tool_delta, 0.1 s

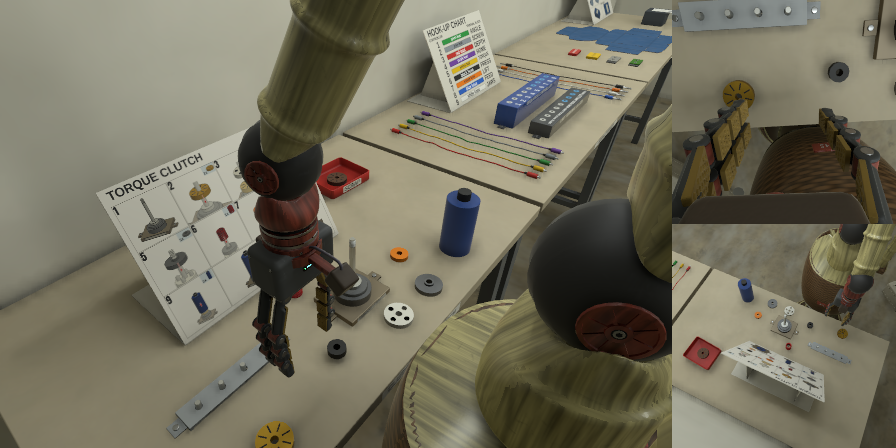R -55 479 383, 1 100 2, 66 -2 75, 74. Base. Camera 638, -1 60 80, 100 2 0

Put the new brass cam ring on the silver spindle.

R488452533502500500500 B500500500
